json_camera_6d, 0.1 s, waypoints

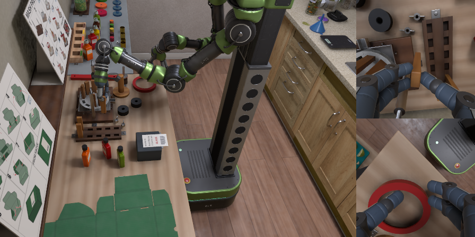R -119 -279 1838, -9 72 69, 85 41 -32, 32, tips 0 -25 145, 12 24 146, -12 24 147. L -354 -102 1478, -10 71 70, -7 69 -72, 8, tips 0 13 145, 12 -12 146, -12 -12 146. Base. Camera 1170, 9 -71 -69
{"right": {"position": [-0.119, -0.279, 1.838], "rotation": [0.515, -0.563, 0.646, 0.853, 0.412, -0.320], "gripper": 0.032, "thumb": [0.000, -0.025, 0.145], "index": [0.012, 0.024, 0.146], "middle": [-0.012, 0.024, 0.147]}, "left": {"position": [-0.354, -0.102, 1.478], "rotation": [0.992, 0.127, 0.021, -0.074, 0.694, -0.716], "gripper": 0.008, "thumb": [0.000, 0.013, 0.145], "index": [0.012, -0.012, 0.146], "middle": [-0.012, -0.012, 0.146]}, "base": [0.000, 0.000, 0.000]}

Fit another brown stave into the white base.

{"right": {"position": [-0.119, -0.279, 1.838], "rotation": [0.517, -0.560, 0.648, 0.852, 0.415, -0.320], "gripper": 0.032, "thumb": [0.000, -0.025, 0.145], "index": [0.012, 0.024, 0.146], "middle": [-0.012, 0.024, 0.147]}, "left": {"position": [-0.368, -0.155, 1.479], "rotation": [0.954, 0.279, -0.109, -0.273, 0.660, -0.700], "gripper": 0.000, "thumb": [0.000, 0.004, 0.140], "index": [0.012, -0.004, 0.143], "middle": [-0.012, -0.004, 0.143]}, "base": [0.000, 0.000, 0.000]}
